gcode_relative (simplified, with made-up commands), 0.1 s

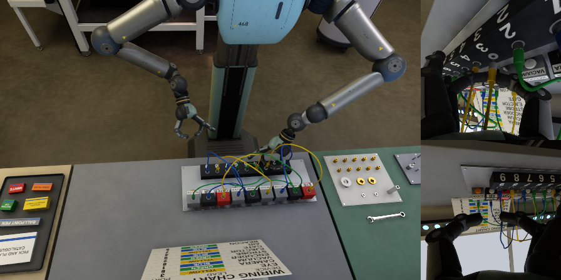R 338 -252 131, 79 20 -58, -24 97 1, 25, tips 0 -22 129, 23 103 129, 0 20 130, -23 100 132. L 466 67 72, 35 -41 -84, 71 70 -4, 7, tips 0 15 129, 23 -78 145, 0 -10 131, -23 -77 146. Base. Camera 975 -278 1049, -56 9 -83, 9 99 5

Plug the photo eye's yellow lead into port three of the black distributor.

T1 G91 G1 X0.0 Y0.0 Z0.0 A0.0 B0.0 C0.0 S25.2
T2 G91 G1 X0.4 Y-0.3 Z-2.9 A0.0 B0.0 C0.0 S0.0
